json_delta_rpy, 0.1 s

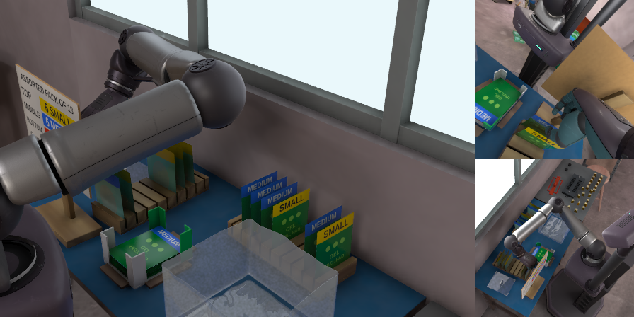R 312 290 158, 1 0 -100, -96 -28 -1, 14, tips 15 26 124, 15 68 125, 6 43 74, -10 40 66, -21 39 60. Base. Camera 51 -711 707, 43 77 -48, 87 -49 1

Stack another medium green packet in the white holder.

{}
